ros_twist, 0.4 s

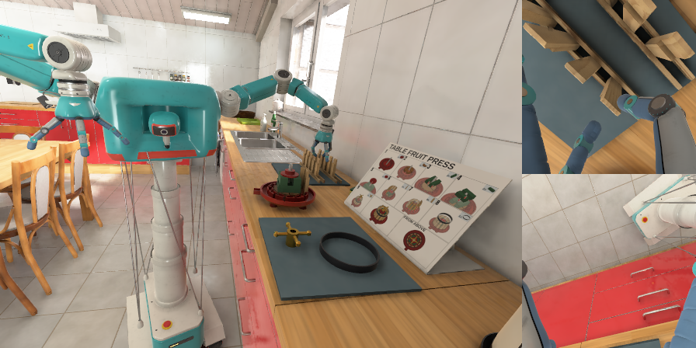R 372 -240 245, 1 0 -100, -13 99 0, 126, tips 0 -95 108, 95 0 109, 0 95 109, -93 0 110. L 211 714 135, -14 5 -99, 36 93 0, 28, tips 0 20 123, 96 0 109, 0 -21 123, -95 0 110. Base. Camera 1104 -155 416, -81 48 -32, 49 87 8

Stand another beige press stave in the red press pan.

right_twist: {linear: {x: 0.000, y: 0.000, z: 0.000}, angular: {x: 0.00, y: 0.00, z: 0.00}}
right_gripper: {position: 0.126}
right_thumb: {thumb_x: 0.000, thumb_y: 0.000, thumb_z: 0.000}
right_index: {index_x: 0.000, index_y: 0.000, index_z: 0.000}
right_middle: {middle_x: 0.000, middle_y: 0.000, middle_z: 0.000}
right_ring: {ring_x: 0.000, ring_y: 0.000, ring_z: 0.000}
left_twist: {linear: {x: 0.000, y: -0.001, z: -0.004}, angular: {x: 0.00, y: 0.00, z: 0.00}}
left_gripper: {position: 0.028}
left_thumb: {thumb_x: 0.000, thumb_y: 0.000, thumb_z: 0.000}
left_index: {index_x: 0.000, index_y: 0.000, index_z: 0.000}
left_middle: {middle_x: 0.000, middle_y: 0.000, middle_z: 0.000}
left_ring: {ring_x: 0.000, ring_y: 0.000, ring_z: 0.000}
cmd_vel: {linear: {x: 0.000, y: 0.000}, angular: {z: 0.000}}
